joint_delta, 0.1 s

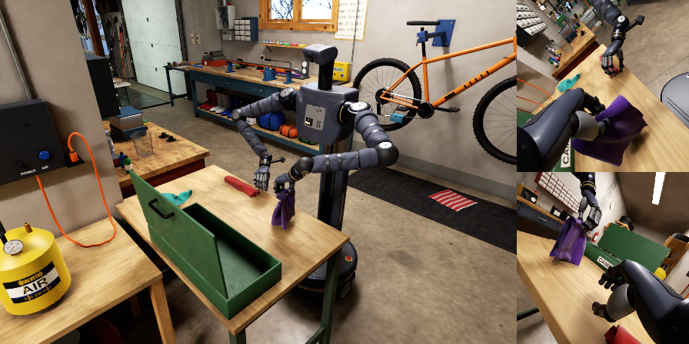R joints 54 56 -122 120 -66 -49 130, 381 -101 68, 41 44 -80, 70 41 59, 35, tips 14 21 124, 21 72 125, 4 72 125, -13 73 122, -27 75 109. L joints 76 52 -92 104 -72 50 130, 464 126 170, 0 -5 -100, -1 100 -5, 3, tips 17 -44 122, 21 -62 125, 4 -60 124, -13 -58 122, -28 -58 109. Torso joints 772. Base. Camera 1371 953 926, -59 -66 -46, -74 68 -2

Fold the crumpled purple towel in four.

R500500500500500500500501t500500500m500500500r500500500l500499500 L473505508483518486456497t501479489i499517494m501505498r500501500l500500500 B500500500
